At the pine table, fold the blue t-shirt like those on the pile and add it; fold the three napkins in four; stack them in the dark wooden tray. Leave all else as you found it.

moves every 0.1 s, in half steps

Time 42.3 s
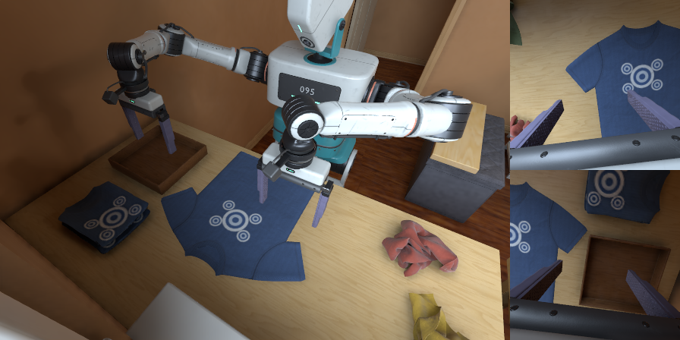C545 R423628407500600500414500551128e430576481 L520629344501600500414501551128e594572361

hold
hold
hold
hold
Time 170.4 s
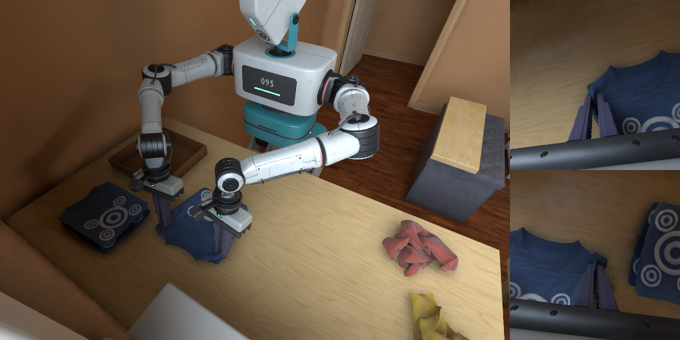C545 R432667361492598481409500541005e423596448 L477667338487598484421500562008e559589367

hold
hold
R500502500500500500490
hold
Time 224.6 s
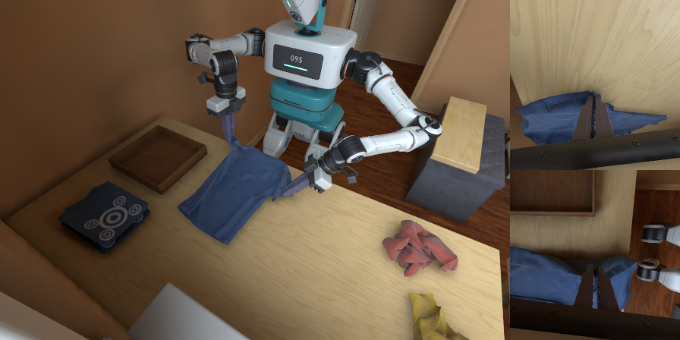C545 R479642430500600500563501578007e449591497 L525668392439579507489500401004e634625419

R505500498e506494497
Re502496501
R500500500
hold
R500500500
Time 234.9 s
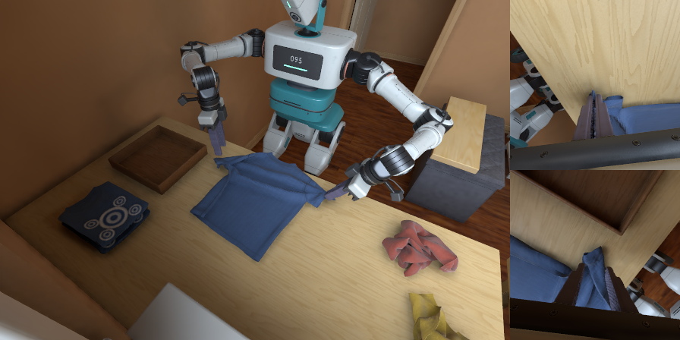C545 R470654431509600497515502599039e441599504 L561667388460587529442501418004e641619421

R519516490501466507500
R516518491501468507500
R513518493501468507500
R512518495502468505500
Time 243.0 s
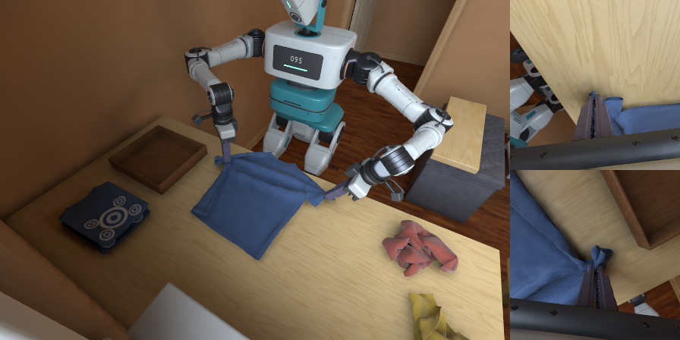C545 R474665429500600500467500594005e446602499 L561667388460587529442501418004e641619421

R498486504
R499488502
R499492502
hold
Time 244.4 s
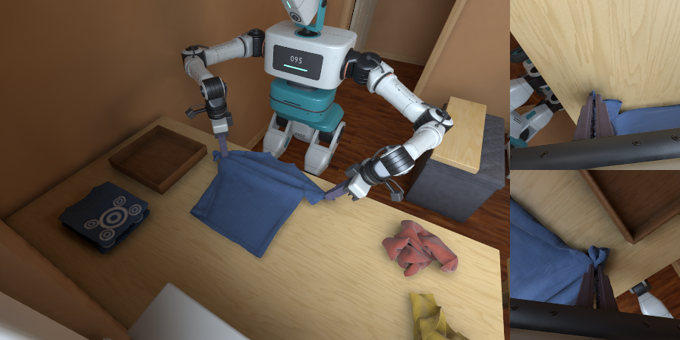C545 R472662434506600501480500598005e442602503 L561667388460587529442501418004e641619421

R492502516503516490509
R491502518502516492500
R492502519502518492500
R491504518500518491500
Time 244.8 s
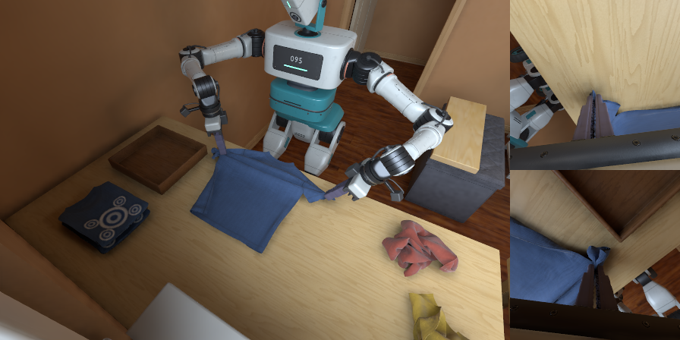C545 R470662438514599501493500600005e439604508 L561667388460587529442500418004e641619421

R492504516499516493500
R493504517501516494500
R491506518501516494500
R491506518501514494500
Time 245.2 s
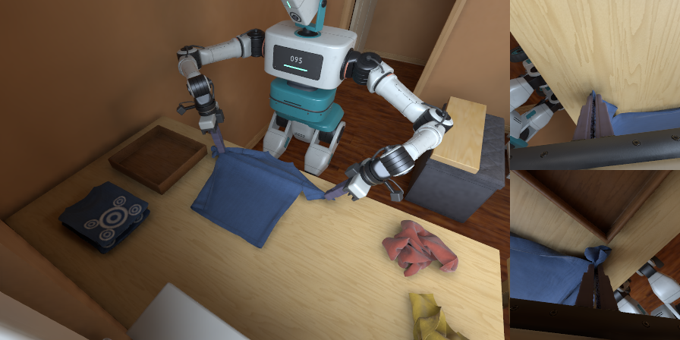C545 R469664441520598499505500600005e435606513 L560667388459587529442501418004e641619421

R491506518499514493500
R492506516501514494500
R490508515500514496500
R492506511499512497500
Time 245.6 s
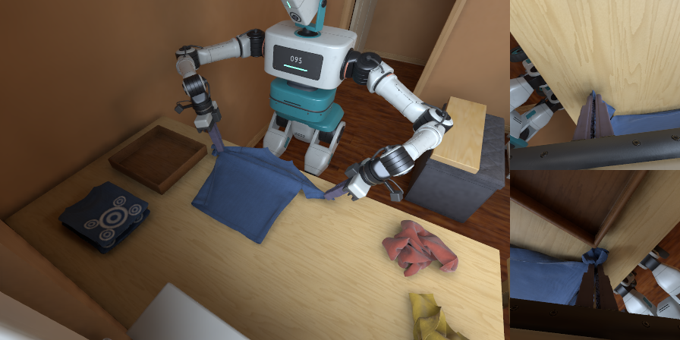C545 R468665444524597496514500599005e432608519 L560667388459586529442500418004e641619421

R493504510501508498500 L504500497498500499500
R494504508503504499500
hold
hold
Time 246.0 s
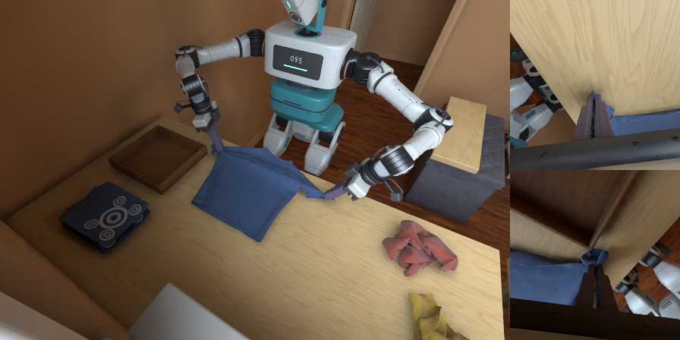C545 R467665445526596495518500598005e431609521 L560667388459586529442500418004e641619421

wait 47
R500502500
R504502497
R507504495
R511504492
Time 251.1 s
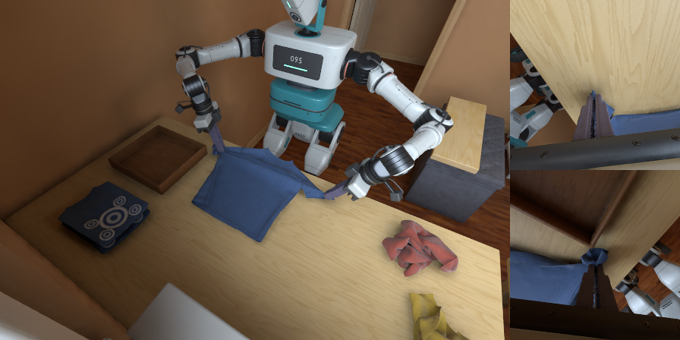C545 R469666445526597495518500598005e432609520 L560667388459586529442500418004e641619421

R516506491
R517506489
R517506489
R517504489 L503500499
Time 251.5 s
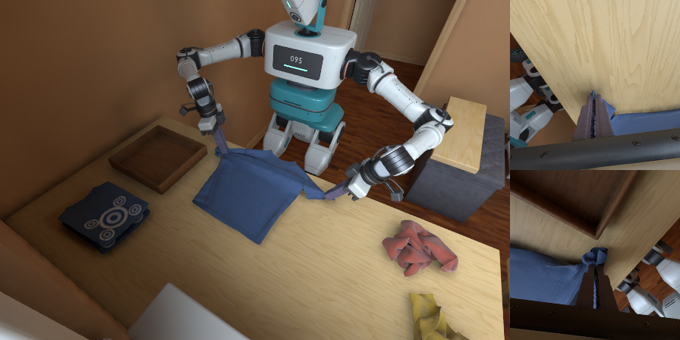C545 R473667443525597496518500598005e433609517 L561667388459587529442500418004e641619421

R516504488
R512504490
R510502494
R506502497
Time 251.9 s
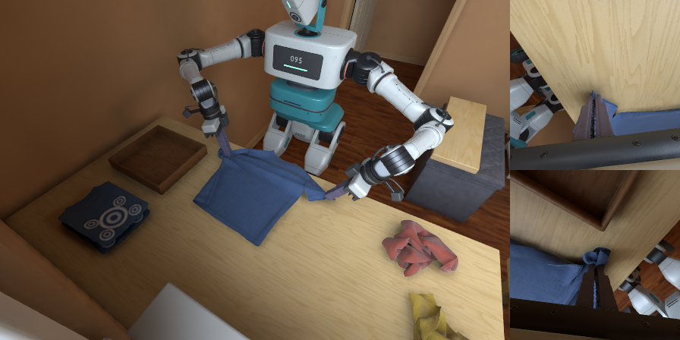C545 R475667441525597496518500598005e435610514 L561667388460587529442500418004e641619421

R504500497
hold
hold
hold
R500500500498500499520
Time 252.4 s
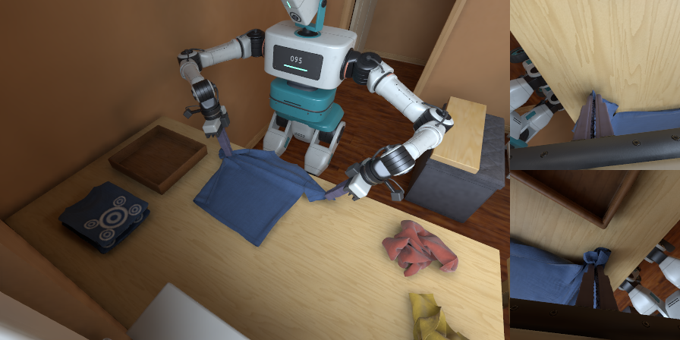C545 R476667440525597496518500598005e435610514 L561667388460587529442500418004e641619421

hold
hold
hold
hold
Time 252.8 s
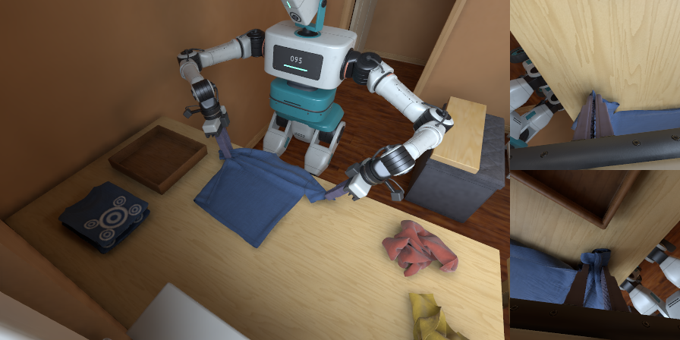C545 R476667440525597495518500598025e434610514 L561667388460587529442500418004e641619421

hold
R500500500502500501520
R499500502
R497496501
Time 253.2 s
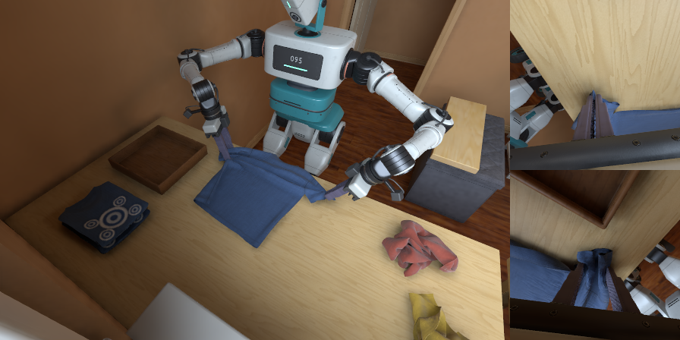C545 R476667440525597496518500598045e435610514 L561667388460587529442500418004e641619421

R495490502
R494480503
R493466505
R494454503
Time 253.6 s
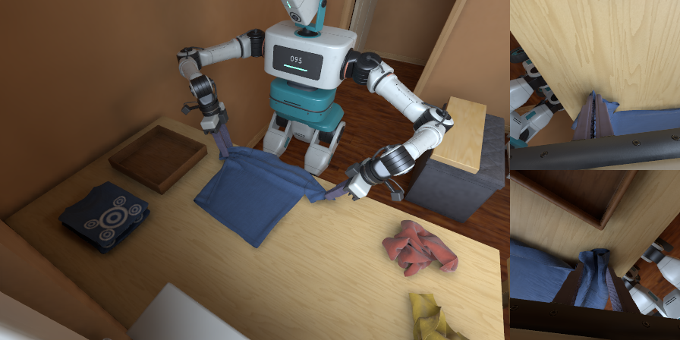C545 R474663441525597496518500598045e434608515 L561667388460587529442500418004e641619421

R496446503
R498446504
R499454502
R500472500500500500500
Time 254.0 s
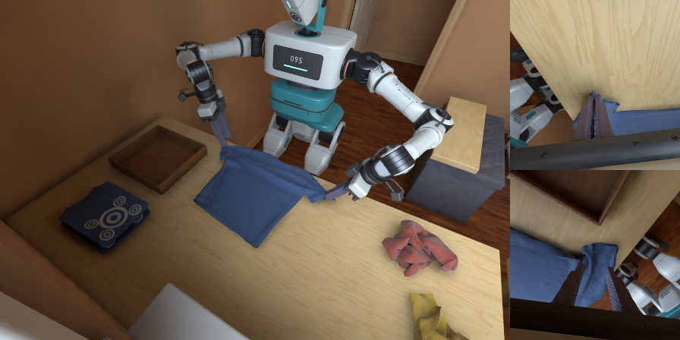C545 R474651442525597496518500598045e434602514 L561667388460587529442500418004e641619421

R501488498
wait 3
L500500500500500500521
hold
hold
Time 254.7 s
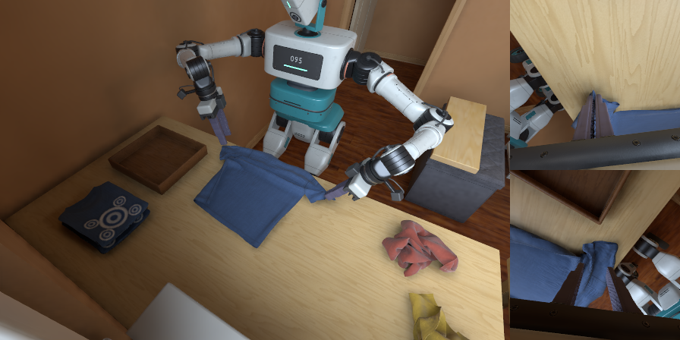C545 R474650442525597495518500598045e434602514 L561667388460587529442500418004e641619421

hold
hold
hold
L500500500500500500517
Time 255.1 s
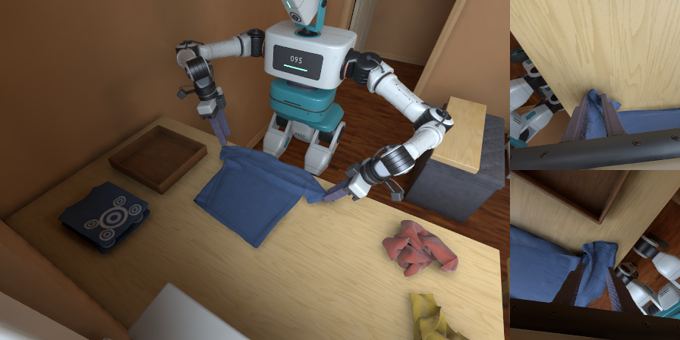C545 R474650442525597495518500598045e434602514 L561667388460587529442500418025e641619421

L501498498
hold
L504494497
L509488496
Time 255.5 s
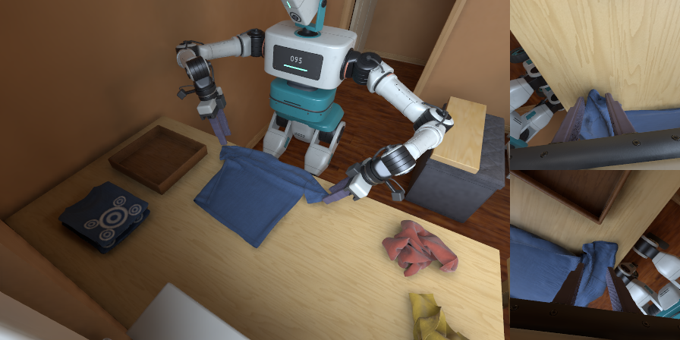C545 R474650442525597495518500598045e434602514 L561666388460587529442500418042e641619421

L515478492
L517468489
L516456491
L514448491
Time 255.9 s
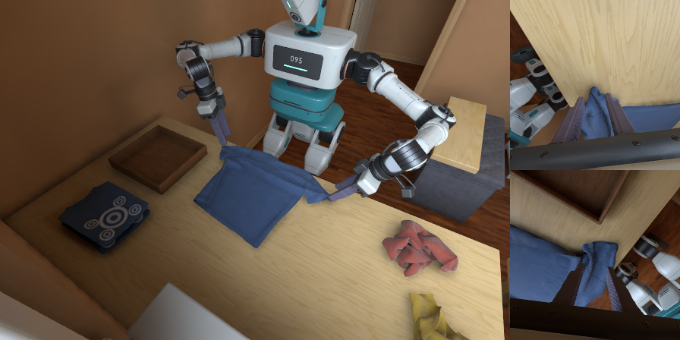C545 R474650442525597495518500598045e434602514 L565659386460587529442500418042e642617421

L507446495
L503452499
L500468500
L500486500
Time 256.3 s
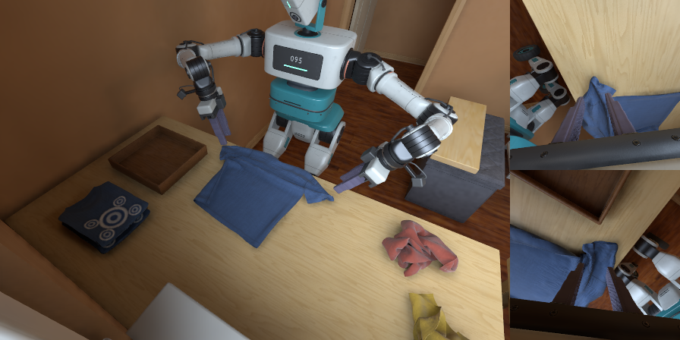C545 R474650442525597495518500598045e434602514 L566650385460587529442500418042e640614420

hold
hold
R501500498499496502500 L496502500497506501500
R502500496498490504500 L488502501494512499500
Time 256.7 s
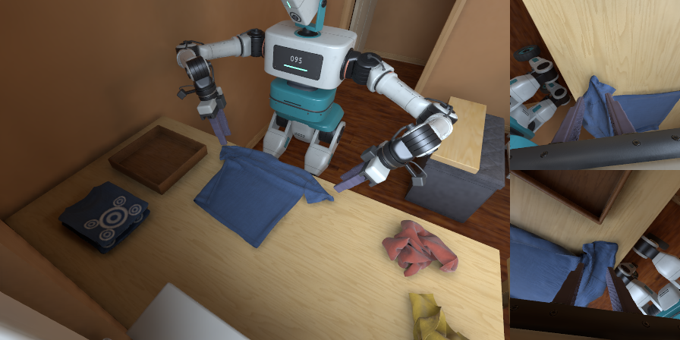C545 R474650441525597495517500599045e434602514 L566649385460587529441499419042e640614419

R505502491498482504500 L479502500489520499500
R507502488497478505500 L475502500488526498500e473494488
R507502488496476507500 L473502499486530497500
R508500489495474509500 L472502501485530499500
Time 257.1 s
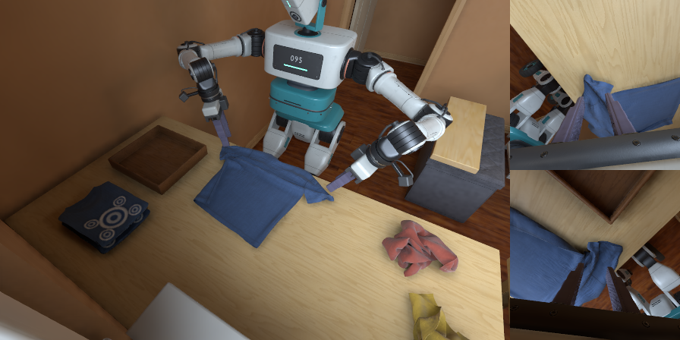C545 R475650439521598497501503600045e437601510 L560649385467590527427494432042e634613416

R508502489495474509500 L471502503485530499500
R507502488496474507500 L472502501483530498500
R507502488496474507500 L470502500483528498500
R508500489496474507497 L472502501485528499500
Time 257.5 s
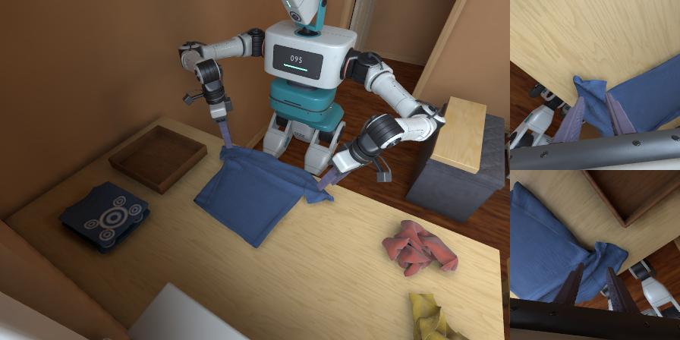C545 R477651437516599498481506598045e439600506 L554650385474594523413488452042e627612414

R508500489496474507500 L472502501485530499500
R507502488496474507500 L472502501485530499500
R508502486496474507500 L472502501485530499500
R509500487496476507500 L472502501483530498500
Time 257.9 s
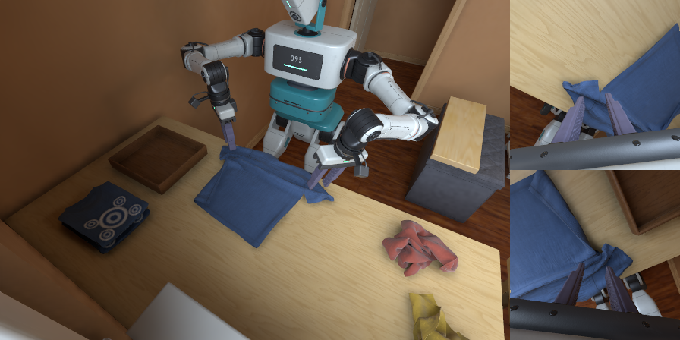C545 R479651434511599498461507592042e442599503 L548650385480597517404485475042e620612412

R508500489495476509500 L472500501483528498500
R507502488495474509500 L470500500485528499500e478488495
R507502488496474507500 L472502501485530499500e482478495
R508500489496474507500 L472502501485530499500e484480496
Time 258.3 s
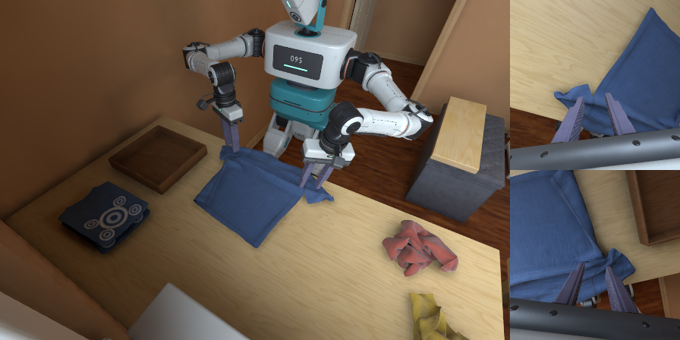C545 R481651431506600496443506582042e445598500 L542651385485598509401485499042e615609411

R508500489496474507500e509490491 L472502501485530499500e477492497
R507502488496474507500 L472502501485530499500e479498498
R507502488496474507500 L472502501485528499500
R508502489496474507497 L472502501485528499500
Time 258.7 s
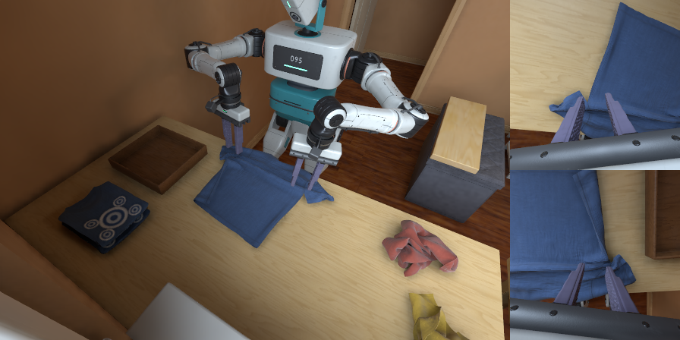C545 R482651429501600494427505568042e447597498 L535651385488599500404488524042e611607410

R508500486496476507500 L472502501485530499500
R508500486496476507500 L472502501483530498500
R508502489496474507500 L472502501483530498500
R508502489496474507500 L472502501485528499500
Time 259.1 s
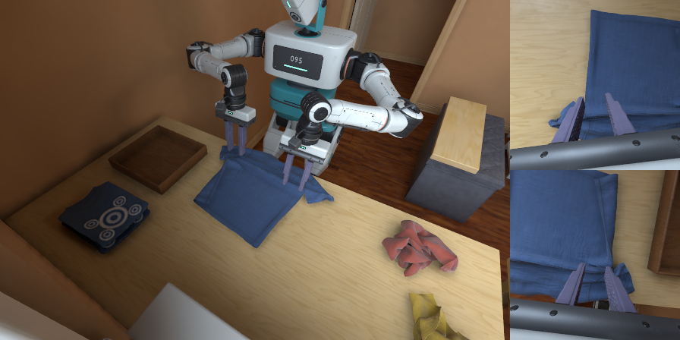C545 R484652426497600491415502553039e449596496 L529651386489599491412494547042e607607410

R506500489496478507500 L475500500487524500500
R505500491497482505500 L482500500489520499500
R505502496498488504500 L487500500494516499500
R502502496497492501500 L489502499496510500500
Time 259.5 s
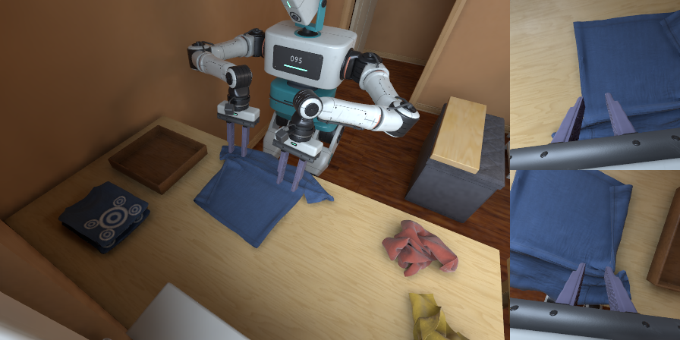C545 R485652424495599488409500541039e450596495 L525652386488598485420499560042e604606410

R502500496
R501500498500498500500 L499500502
L499500502500500500500
L500500500
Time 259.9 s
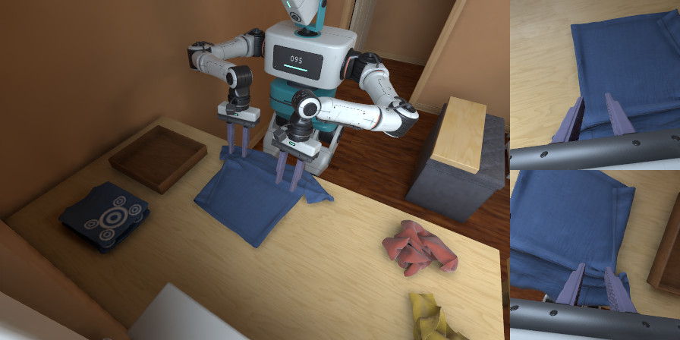C545 R486652423495599487407500538039e450596495 L524652386487598484422500562042e604606410

B501500500
B508500500
B521500500
B536500500
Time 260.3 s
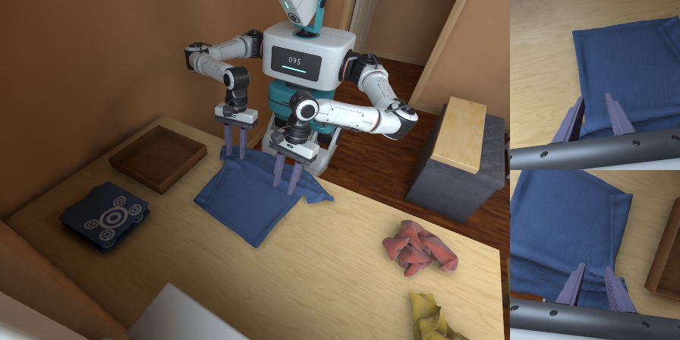C545 R482652419494599487408500538039e448596492 L521651381487598484421500562042e602606407

B548500500
B555500500
B557500500
B554500500
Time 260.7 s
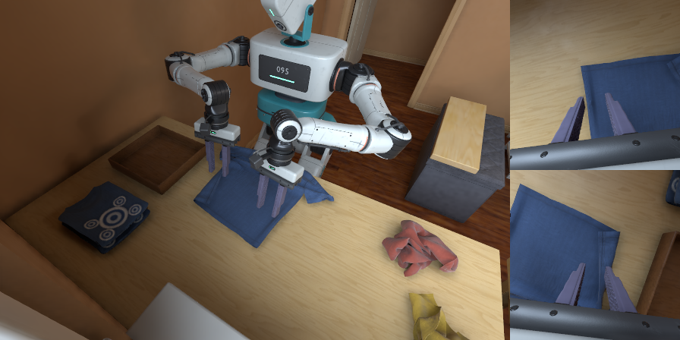C545 R469652398495599487408500538039e435596472 L508652360487598484421500562042e589606387

B548500501
B537500501
B524500500
hold
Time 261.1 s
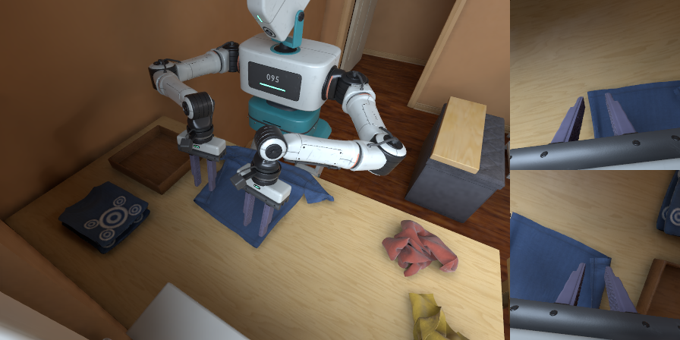C545 R462652385495599488407500538039e426596457 L500652348488598484421500562042e580606372

hold
hold
hold
hold
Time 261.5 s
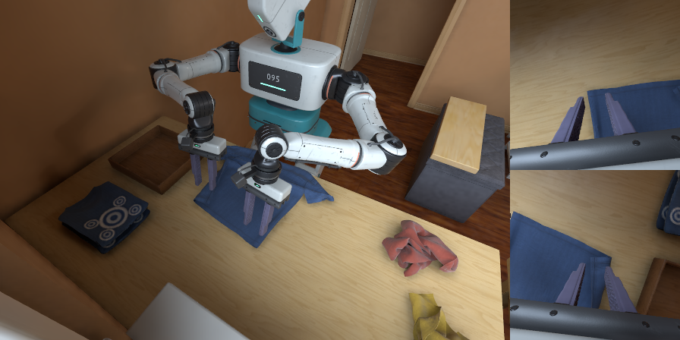C545 R462652386495599487407500538039e426596457 L500652348487598484421500562042e580606373

hold
R500506500 L500508500
R501516498 L501520498
R502530496 L499534497
